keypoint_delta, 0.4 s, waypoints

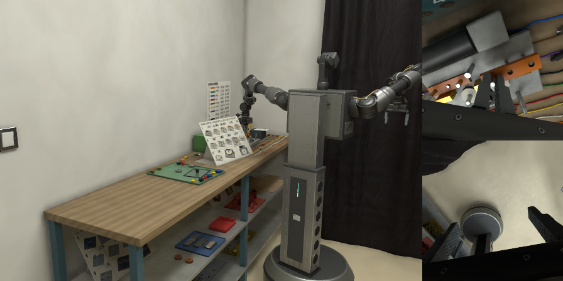R 1214 356 2266, 0 100 0, 72 0 -69, 110. L 278 517 2801, 0 100 0, 87 -1 50, 9. Base. Camera 612, 0 20 98, 100 0 0

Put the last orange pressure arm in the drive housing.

R500500500 L500530501493500493507500503 B500500500
